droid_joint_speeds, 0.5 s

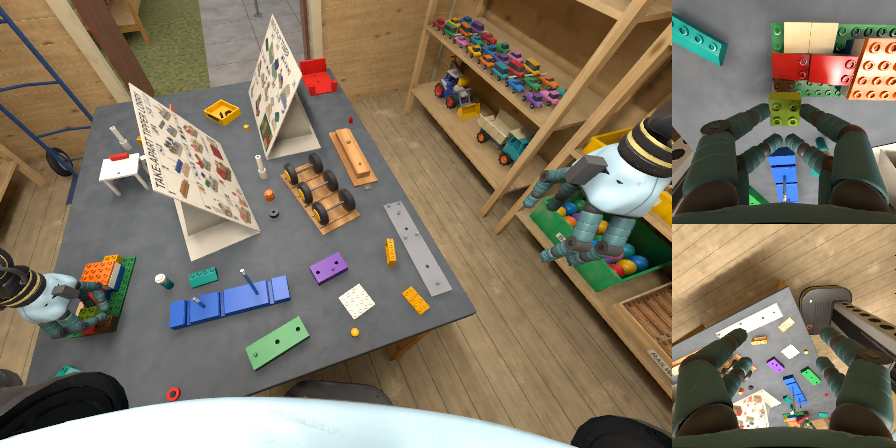R joints 113 81 -97 127 -75 97 50, 362 -288 1133, 0 8 -100, -100 5 0, 76, tips 18 -46 131, 19 46 131, -19 46 131, -19 -46 131. L joints 40 109 -84 108 -80 45 7, 255 518 884, 2 -9 -100, 98 22 0, 27, tips 19 22 131, 19 -21 131, -19 -9 128, -19 9 128. Torso joints 779. Base. Head 4 56. Camera 123 6 1467, 56 4 -83, 7 -100 0

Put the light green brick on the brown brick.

[0.00, 0.00, 0.00, 0.00, 0.00, 0.00, 0.00, 0.32, 0.000, 0.000, 0.000, 0.000, 0.000, 0.000, 0.000, 0.000, 0.000, 0.000, 0.000, 0.000, 0.00, 0.00, 0.00, 0.01, 0.00, 0.00, 0.01, 0.90, 0.000, 0.002, 0.000, 0.002, -0.002, 0.000, 0.000, -0.002, 0.001, 0.000, 0.002, 0.000, 0.000, 0.000, 0.000, 0.000, 0.00, 0.00]
